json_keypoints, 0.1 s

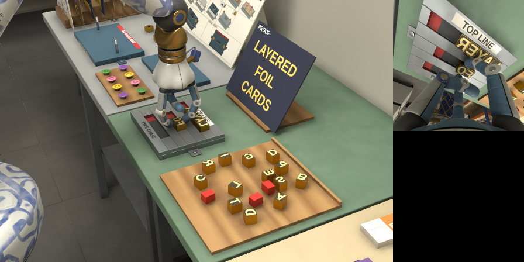R 579 -39 31, 1 4 -100, -37 -93 -4, 35, tips 0 28 103, 20 11 147, -22 12 147. Base. Camera -186 -798 689, 62 56 -54, 65 -76 -4
{"arm": {"points": [577.9, -42.9, 151.3, 588.7, -13.3, 32.4, 568.4, -63.8, 30.5], "thumb": [0.0, 28.5, 102.5], "index": [19.7, 10.8, 147.2], "middle": [-21.5, 12.5, 146.8]}, "base": [0.0, 0.0, 0.000]}

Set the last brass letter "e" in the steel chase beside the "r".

{"arm": {"points": [578.1, -43.1, 151.4, 589.1, -12.7, 32.5, 568.3, -64.8, 30.5], "thumb": [0.0, 28.0, 102.4], "index": [21.7, 12.7, 147.2], "middle": [-22.2, 12.9, 146.8]}}
